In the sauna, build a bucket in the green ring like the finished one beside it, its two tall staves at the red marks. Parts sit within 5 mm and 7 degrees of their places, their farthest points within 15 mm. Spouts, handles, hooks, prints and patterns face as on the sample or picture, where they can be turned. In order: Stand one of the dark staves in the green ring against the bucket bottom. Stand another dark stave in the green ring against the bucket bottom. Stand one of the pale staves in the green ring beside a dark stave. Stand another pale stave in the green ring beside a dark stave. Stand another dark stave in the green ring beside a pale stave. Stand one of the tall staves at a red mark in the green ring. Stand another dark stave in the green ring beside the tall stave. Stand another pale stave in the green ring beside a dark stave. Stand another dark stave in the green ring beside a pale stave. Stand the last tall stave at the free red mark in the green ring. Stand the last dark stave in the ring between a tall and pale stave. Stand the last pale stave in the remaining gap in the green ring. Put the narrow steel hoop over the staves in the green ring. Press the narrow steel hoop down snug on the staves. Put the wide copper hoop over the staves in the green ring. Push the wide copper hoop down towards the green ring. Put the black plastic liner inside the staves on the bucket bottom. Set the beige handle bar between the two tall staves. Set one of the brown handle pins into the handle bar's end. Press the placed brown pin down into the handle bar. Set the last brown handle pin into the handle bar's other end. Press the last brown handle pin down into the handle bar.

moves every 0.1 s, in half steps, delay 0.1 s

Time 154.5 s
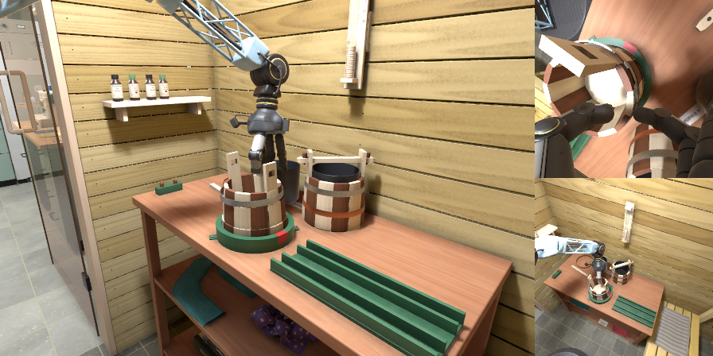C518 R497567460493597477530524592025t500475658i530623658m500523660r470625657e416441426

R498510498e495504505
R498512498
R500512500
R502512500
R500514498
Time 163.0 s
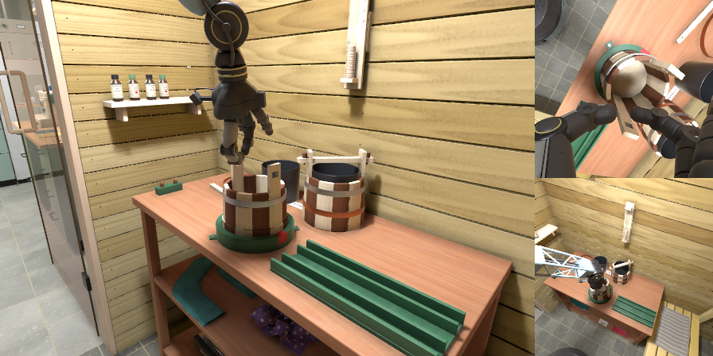C518 R486545432506597522527478594017t500478658i530623658m500519660r470625657e402400385

R495504614492488503500
R495508616492488503500
R492508618494488501500
R492508618494488501500
R493508616494488501500
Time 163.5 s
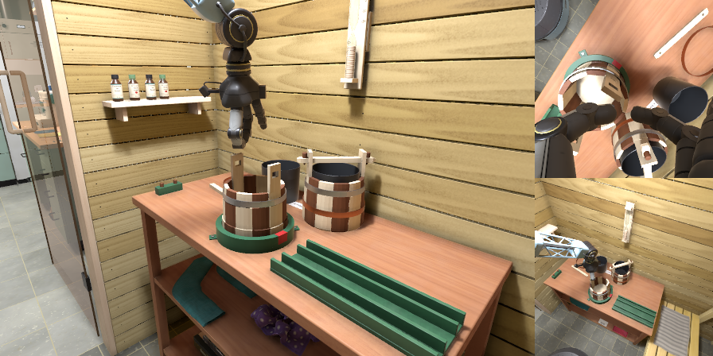C518 R484545461502599514518486597018t500478658i530623658m500519660r470625657e401410403

R493510616492488501500
R493510616494488499500e500562573
R493508616494490499500
R493508616494490499500
R493510614492488499500
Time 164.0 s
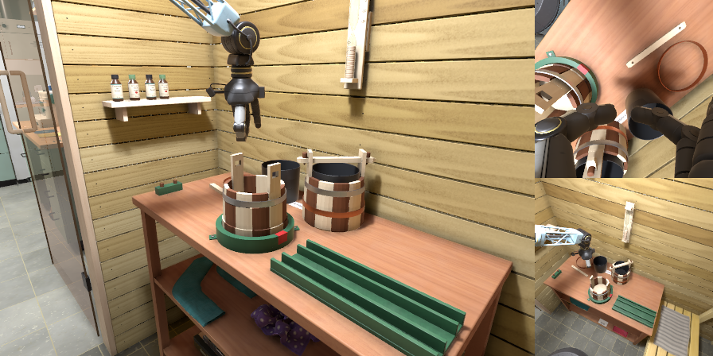C518 R482547491500600507508493599018t500478658i530623658m500519660r470625657e402426421

R494520610494488499500
R495532602494490499500
R497552580496492499500
R498568560498494500500
R498580534
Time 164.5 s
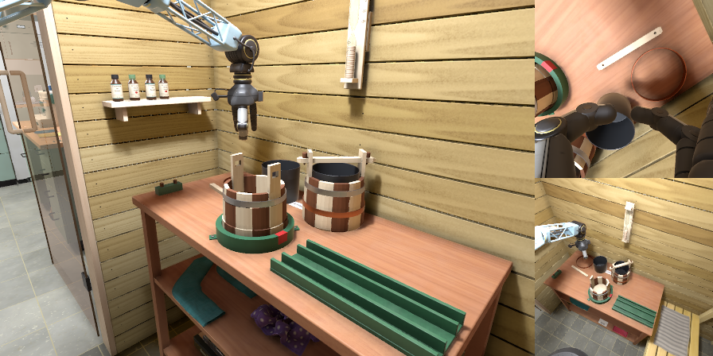C518 R481554518500600500498500600018t500478658i530623658m500519660r470625657e406449437

R498582516502498500500
R499582504
R502582500
R500582500e504542517
R500580498
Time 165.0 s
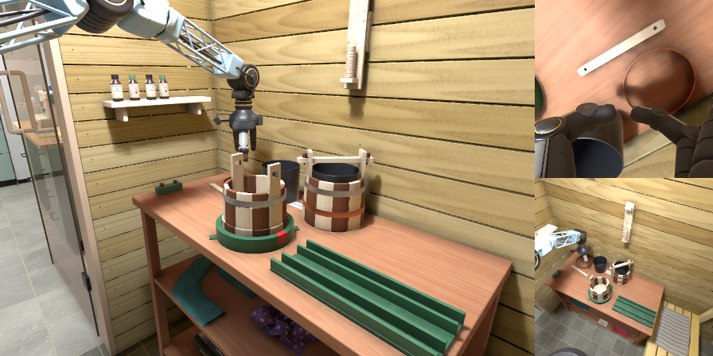C518 R480575522500600499496500600018t500478658i530623658m500519660r470625657e410463442

R498570500
R500554498
R500532498
hold
R500500500
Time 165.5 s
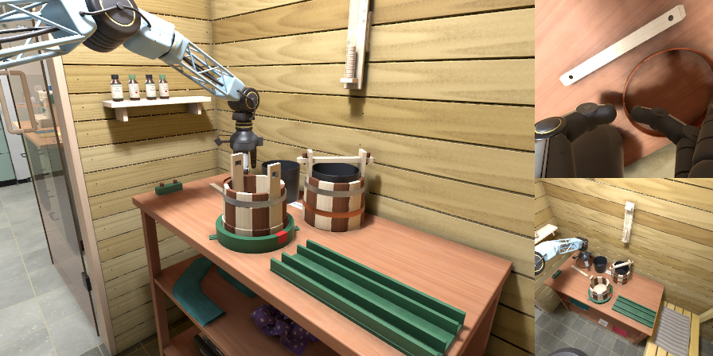C518 R480591522500600500496500600018t500478658i530623658m500519660r470625657e411472445

hold
R500502500
R498514502
R498530502
R498540502
